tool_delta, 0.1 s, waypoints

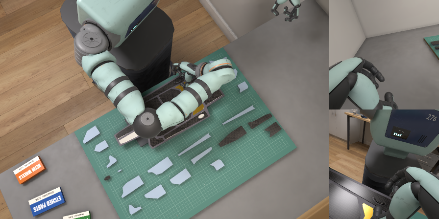R 45 971 389, -42 87 -25, -52 -1 85, 23, tips 13 14 91, 14 62 91, 5 37 60. L 417 882 590, -27 86 -42, -85 0 53, 15, tips 14 -20 90, 14 -59 92, 6 -37 62. Base. Camera 1016, 0 96 27, 100 0 0

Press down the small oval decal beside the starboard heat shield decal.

R500497499500500500503t501499499i499503500m500500501 L500500500500500501501i500500500m500500500 B500500500
